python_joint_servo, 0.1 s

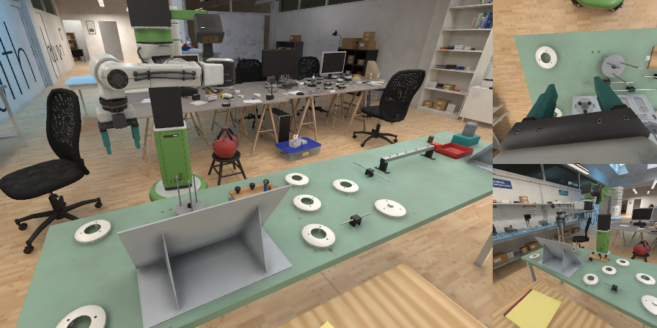R joints -39 92 86 106 -99 -93 -86, 721 -122 313, -10 -5 -99, -30 95 -2, 71. Torso joints 510. Base. Camera 1509 46 616, -86 24 -45, 27 96 0
arm.servo_j([-0.674, 1.601, 1.492, 1.853, -1.730, -1.628, -1.496])
arm.gripper.move(0.071)
torso.move(0.510)
base.move(0.000, 0.000, 0.000)

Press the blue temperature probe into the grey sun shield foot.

arm.servo_j([-0.782, 1.557, 1.504, 1.823, -1.731, -1.630, -1.516])
arm.gripper.move(0.034)
torso.move(0.511)
